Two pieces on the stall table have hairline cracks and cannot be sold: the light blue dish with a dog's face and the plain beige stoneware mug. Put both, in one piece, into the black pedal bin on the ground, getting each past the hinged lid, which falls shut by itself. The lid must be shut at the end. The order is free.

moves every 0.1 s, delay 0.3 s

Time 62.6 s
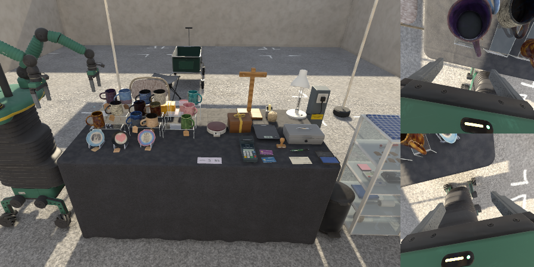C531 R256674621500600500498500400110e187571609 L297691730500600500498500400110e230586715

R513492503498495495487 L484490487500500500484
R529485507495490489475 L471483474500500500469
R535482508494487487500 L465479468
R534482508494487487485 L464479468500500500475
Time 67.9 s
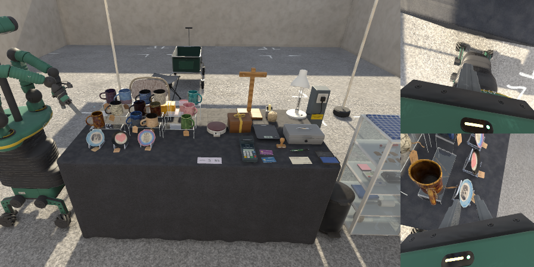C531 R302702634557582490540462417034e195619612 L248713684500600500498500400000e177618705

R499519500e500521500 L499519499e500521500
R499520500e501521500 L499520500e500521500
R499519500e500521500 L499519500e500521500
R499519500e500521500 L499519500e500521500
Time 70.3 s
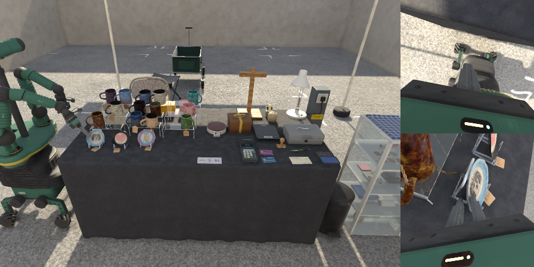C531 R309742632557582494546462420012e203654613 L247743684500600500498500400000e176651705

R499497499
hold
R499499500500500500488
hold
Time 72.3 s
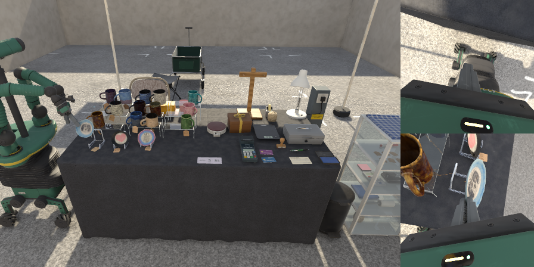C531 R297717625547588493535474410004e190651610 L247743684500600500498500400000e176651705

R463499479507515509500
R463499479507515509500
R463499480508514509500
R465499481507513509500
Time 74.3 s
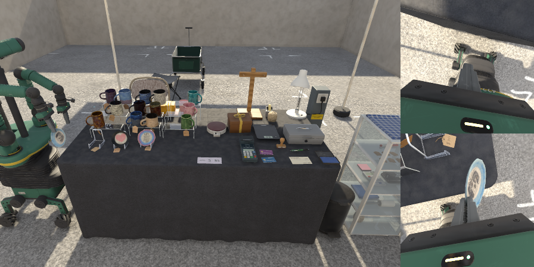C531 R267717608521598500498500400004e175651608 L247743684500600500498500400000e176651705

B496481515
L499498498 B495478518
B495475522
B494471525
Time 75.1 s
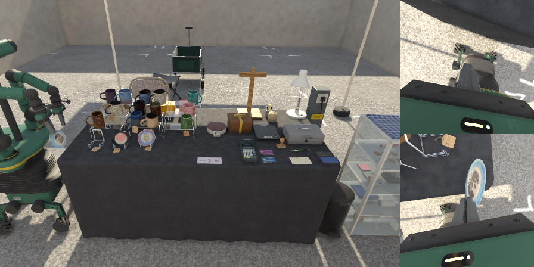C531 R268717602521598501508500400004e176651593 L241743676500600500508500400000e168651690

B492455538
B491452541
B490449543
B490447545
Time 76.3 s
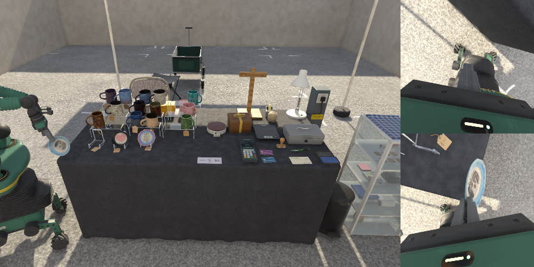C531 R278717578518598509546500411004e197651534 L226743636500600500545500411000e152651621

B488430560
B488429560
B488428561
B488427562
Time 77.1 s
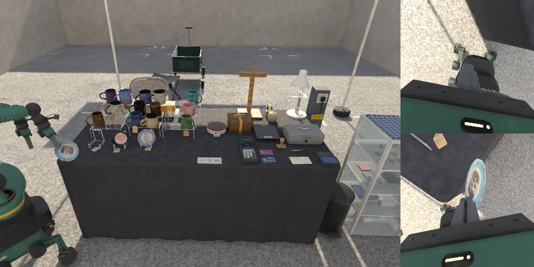C531 R296717561514598515575500434004e236651491 L226743595500600500575500433000e163651555

B488427562
B488428561
B488428561
B488429560
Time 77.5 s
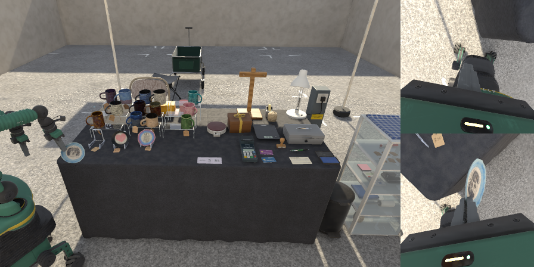C531 R307717555511598518586500449004e262651474 L232743575500600500586500449000e178651523

B488431559
B488432558
B488433557
B489435556
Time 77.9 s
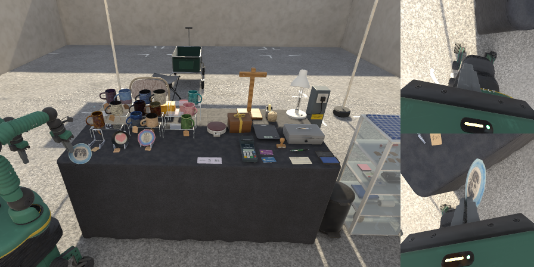C531 R320717551507598519594500467004e291651463 L242743556500600500594500466000e199651495

B489437554
B489438552
B490440551
B490443549
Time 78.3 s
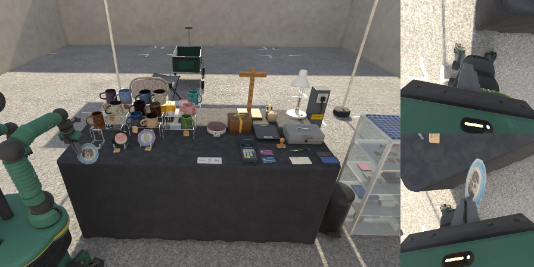C531 R332717549503598520599500484004e318651458 L254743541500600500599500484000e222651473

B490446546
B490448544
B491451542
B492454540
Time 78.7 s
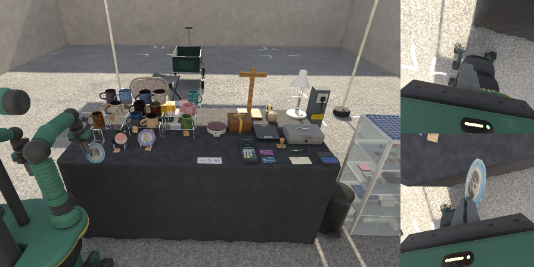C531 R343717550500598521600500500004e344651458 L267743529500600500600500500000e246651457

B492456537
B492459535
B493463532
B493467529
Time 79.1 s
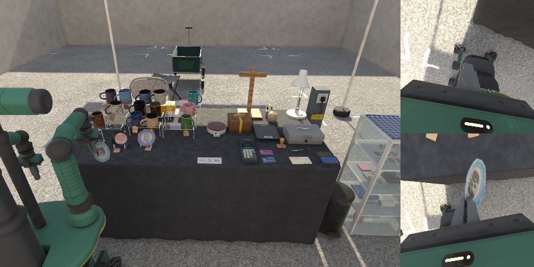C531 R351717552497598521599500513004e364651460 L279743521500600500599500513000e268651447

B494470526
B494473523
B495476520
B496480518
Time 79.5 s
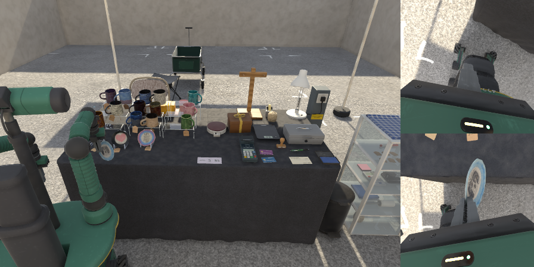C531 R358717554495598520597500523004e380651464 L289743516500600500597500523000e285651442

B497483515
B497487511
B498491507
B499495504
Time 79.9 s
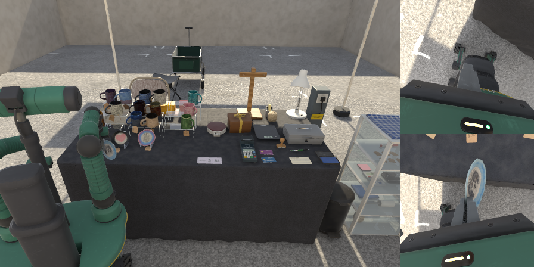C531 R362717556494598520596500529004e390651468 L295743514500600500596500529000e297651439

B499498502
B499497500
B499493499
B498488498
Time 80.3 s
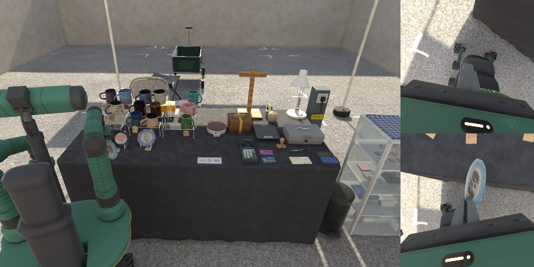C531 R363717556493598520595500532004e394651469 L298743513500600500595500531000e301651438

B497483498
B496478497
B495473496
B494469496
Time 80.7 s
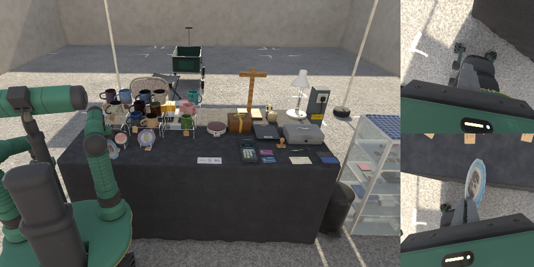C531 R365717556494598520595500531004e397651469 L300743513500600500595500531000e304651439

B493465495
B492461494
B491458494
B491454494
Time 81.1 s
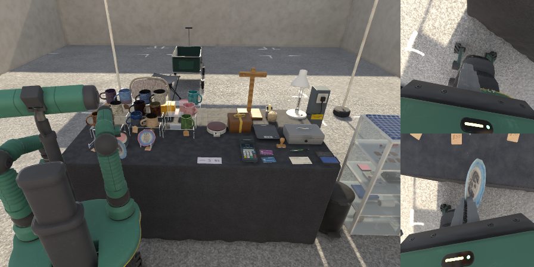C531 R379717558494598520595500530004e409651470 L313743515500600500595500530000e316651441

B490450493
B489446492
B489443492
B489440492
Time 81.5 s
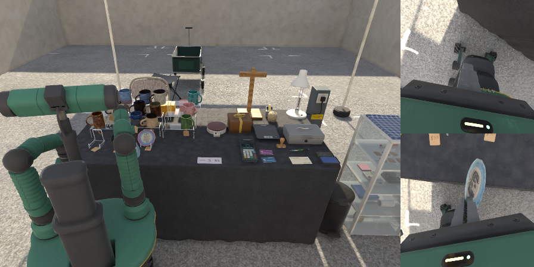C531 R400717559494598520596500528004e428651471 L333743518500600500596500528000e335651443

B488438491
B487436491
B486434491
B486432490
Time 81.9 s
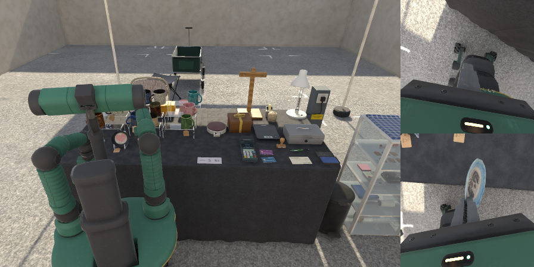C531 R428717561495598520597500526004e454651473 L361743521500600500597500526000e360651447

B486431490
B486430490
B486429490
B486428490
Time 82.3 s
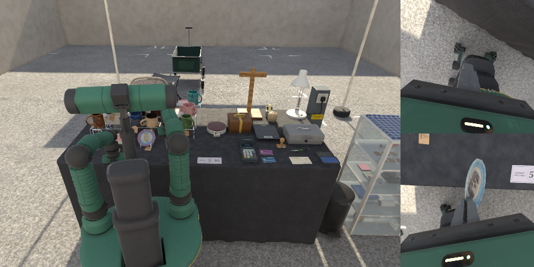C531 R461717562495598520597500523004e485651473 L393743524500600500597500523000e390651450

B485428490
B485429490
B486429490
B486430490
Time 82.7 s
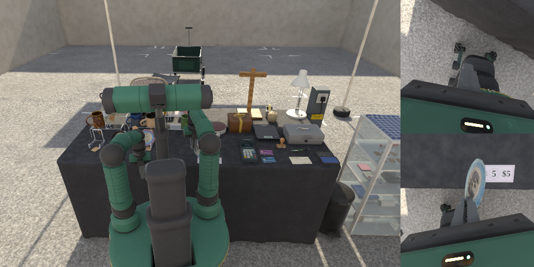C531 R497717562496598520598500520004e518651472 L427743527500600500598500520000e422651452

B486431490
B487433490
B487435491
B487437491
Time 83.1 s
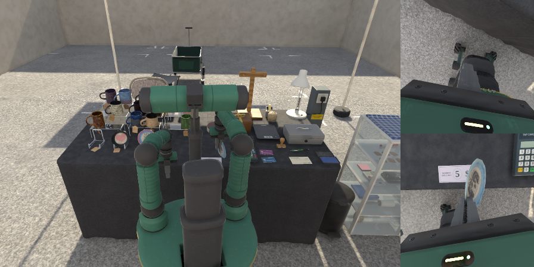C531 R533717561496598520599500517004e550651471 L462743528500600500599500517000e455651453

B488439492
B489441492
B489444492
B489448492
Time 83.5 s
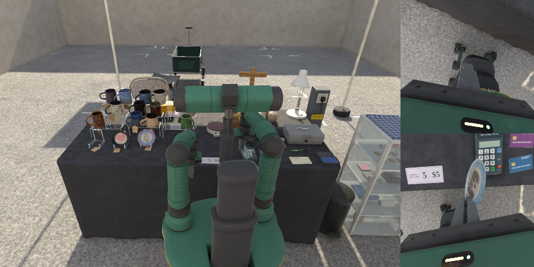C531 R566717559497598520599500514004e581651468 L494743528500600500599500514000e484651454

B490452493
B491455494
B492458494
B493462495
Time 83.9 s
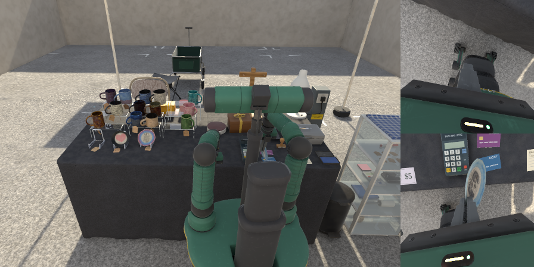C531 R595717557497598520599500512004e607651465 L522743527500600500599500512000e510651453

B494467495
B494471496
B495476497
B496480497
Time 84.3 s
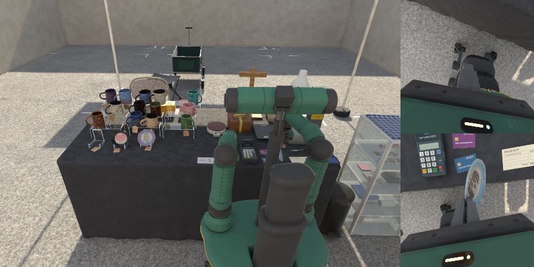C531 R616717555498598521599500510004e626651463 L543743526500600500600500510000e529651453

B497485498
B498490499
B499495499
hold
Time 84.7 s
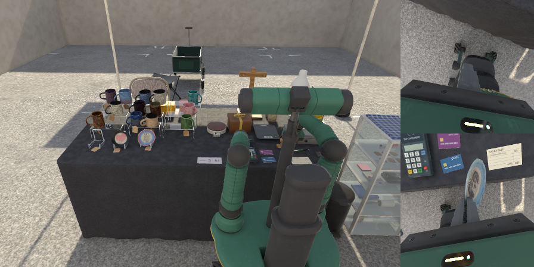C531 R628717553498598521600500509004e638651461 L555743525500600500600500509000e541651452

hold
hold
hold
hold
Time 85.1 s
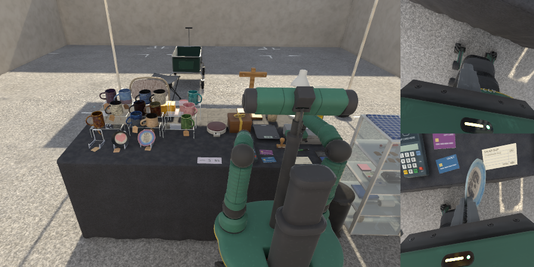C531 R631717553498598521600500509004e641651461 L558743525500600500600500508000e544651452

B500499500
B499495501
B499488503
B498481504
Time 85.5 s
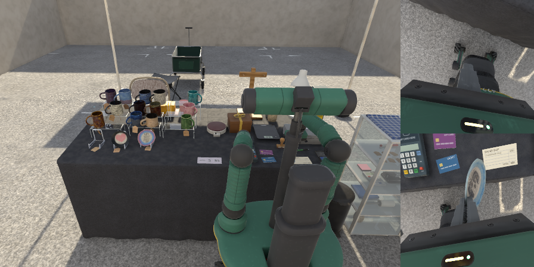C531 R631717553498598521600500509004e640651461 L558743525500600500600500508000e543651452

B497474505
B496468506
B496462508
B496457509
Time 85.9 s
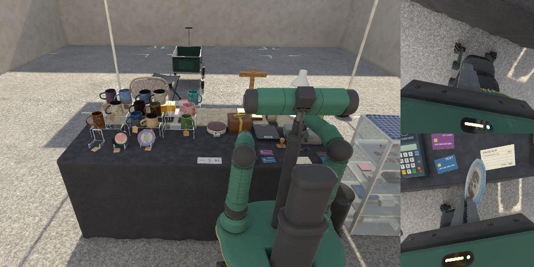C531 R634717553499598521600499509004e645651461 L561743525500600500600500509000e548651451

B495452510
B495448511
B494443512
B494439513
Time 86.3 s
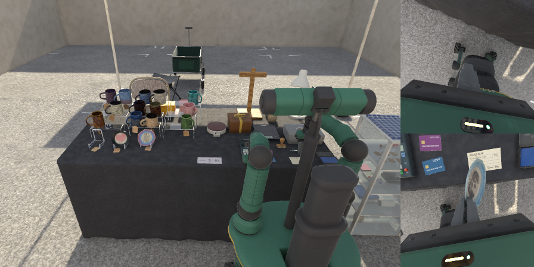C531 R649717553498598521599500512004e662651462 L576743524500600500599500511000e565651450

B494436513
B494433513
B493431514
B493430515
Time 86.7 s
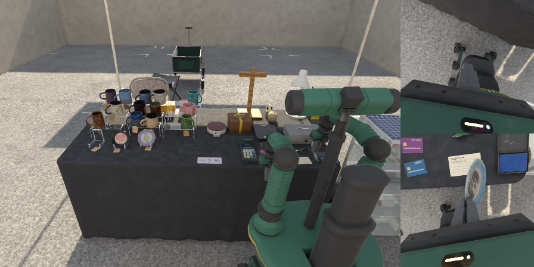C531 R670717555497598520599500515004e686651464 L599743523500600500599500515000e590651449

B493430515
B493430514
B493430514
B493431514
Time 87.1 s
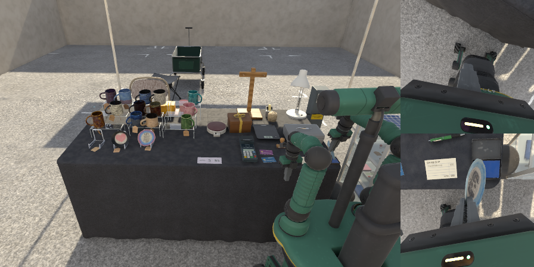C531 R696717558496598520598500520004e716651468 L626743523500600500598500519000e621651449

B493433514
B494436514
B494439513
B494443512
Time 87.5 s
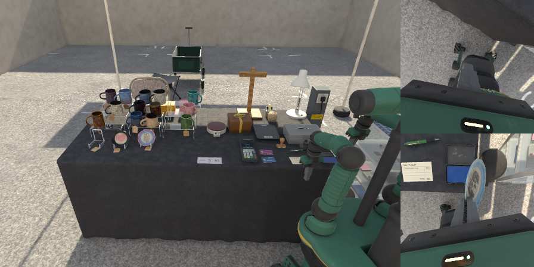C531 R723717562495598520597500524004e747651473 L654743524500600500597500524000e652651450

B495447511
B495451510
B495456509
B496462508
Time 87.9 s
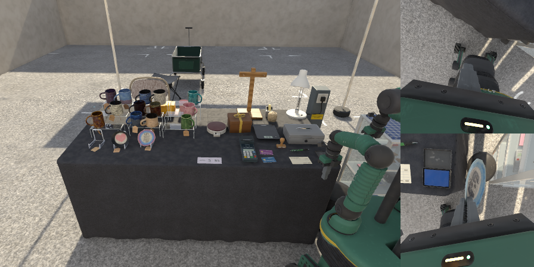C531 R746717567494598520596500528004e773651479 L679743526500600500596500528000e680651452

B497468506
B497474505
B498480504
B499487503
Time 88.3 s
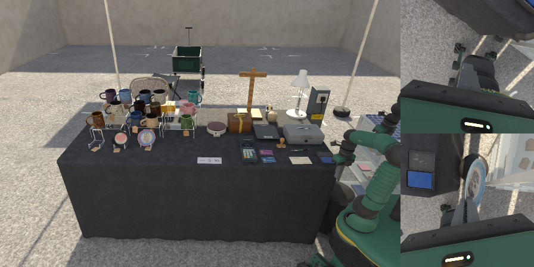C531 R763717571493598520595500531004e792651484 L697743528500600500595500530000e699651454

B499493501
hold
hold
hold
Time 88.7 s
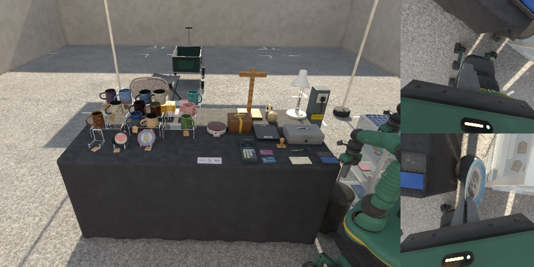C531 R771717574493598520595500532004e801651487 L705743530500600500595500532000e709651455

hold
hold
L500499499
R500501499 L500502499
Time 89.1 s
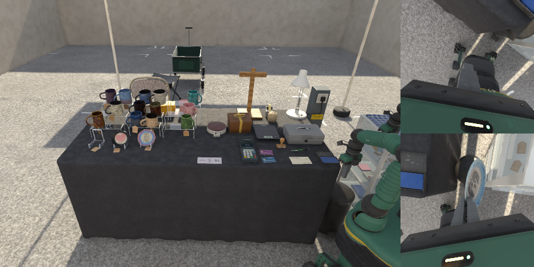C531 R770717573493598520595500532004e801651487 L705743530500600500595500532000e709651455

R499506499e500508500 L500506499e500508500
R500511499e500514500 L500511499e500515499
R500515499e500519500 L500516499e500519499
R500519499e500520500 L500520500e500520500
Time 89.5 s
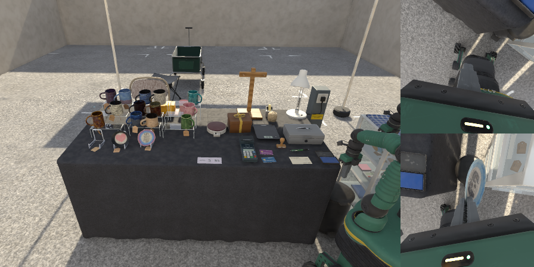C531 R771717574493598520595500532004e802651487 L706743530500600500595500532000e709651455

R500524499e500521500 L500524499e500521502
R500524499e500521500 L500525499e500521502
R500521499e500521500 L500522499e500521501
R500519499e500521500 L500519499e500521500
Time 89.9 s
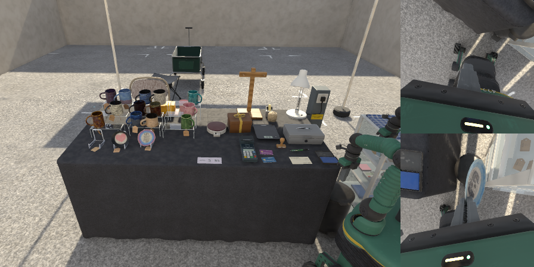C531 R771725574493598520595500532004e801658487 L706750530500600500595500532000e709658455

R500519499e500521500 L500519499e500521500
R500519499e500521500 L500520499e500521500
R500518499e500521500 L500519499e500521500
R500518499e500521500 L500519499e500521500
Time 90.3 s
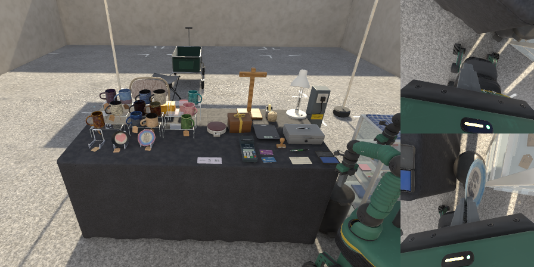C531 R770735574493598519595500532004e801667487 L706761530500600500595500532000e709667456

R500518499e500521500 L500519499e500521500
R500519499e500521500 L500520499e500521500
R500519499e500521500 L500519500e500521500
R501519499e500521500 L500519500e500521500
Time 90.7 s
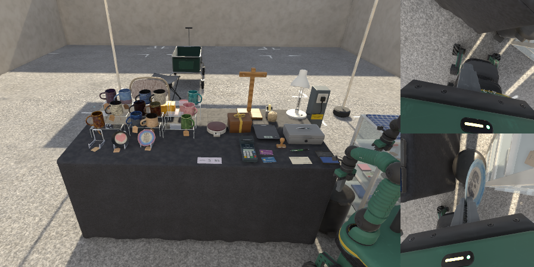C531 R770744573493598520595500532004e802676487 L706770530500600500595500532000e709676456

R501519500e500521500 L500520499e500521500
R500519500e500521500 L500520499e500521500
R500519499e500521500 L500519499e500521500
R500518499e500521500 L500518499e500521499
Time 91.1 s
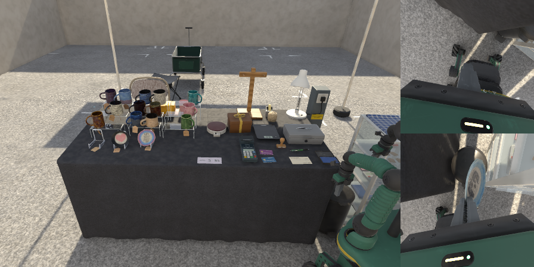C531 R771753573493598520595500532004e802685487 L705779530500600500595500532000e709685456

R500519499e500521500 L500519499e500521500
R500519499e500521500 L500519500e500521500
R500519499e500521500 L500520500e500521500
R500519499e500521500 L500520499e500521500
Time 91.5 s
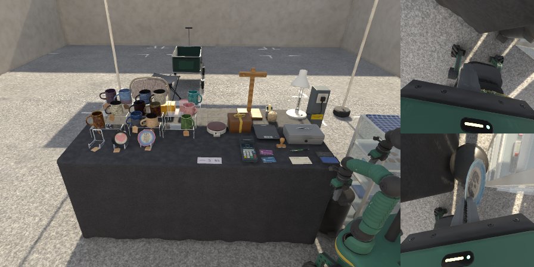C531 R771762574493598520595500532004e802694487 L705788530500600500595500532000e709694456

R500517499e500521500 L500518499e500521499
R500513499e500521500 L500513499e500521498
R500508499e500515500 L500508499e500515498
Re500507500 L500503500e500507499
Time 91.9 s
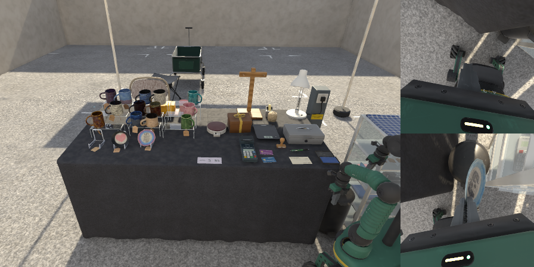C531 R771771573493598520595500532004e802703487 L705797530500600500595500532000e709703456

R500499500
hold
L500500499
hold
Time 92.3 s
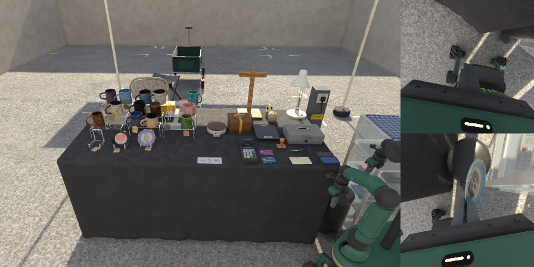C531 R771775573493598520595500532004e802709486 L705801530500600500595500532000e709710455

R501500499 L501500500
R506513498500505499500 L513512504501500497500
R513529497501511499500 L528527509501499493500
R517538496501514498500 L536536511502499491500
